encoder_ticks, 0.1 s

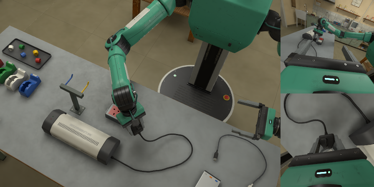R joints 65 25 -51 75 -108 94 -20, 719 -136 65, 6 33 -94, 87 -49 -12, 49. L joints 37 49 -17 106 128 -63 135, 575 211 261, 14 -99 -7, -98 -15 13, 110. Torso joints 560. Camera 1177 79 1141, -49 -22 -84, -46 89 4
2785,2333,1473,2907,824,3115,1821,49,2464,2601,1852,3248,3501,1334,3590,110,560

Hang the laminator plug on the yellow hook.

2793,2382,1498,2970,853,3148,1861,39,2464,2601,1852,3249,3500,1335,3590,110,559
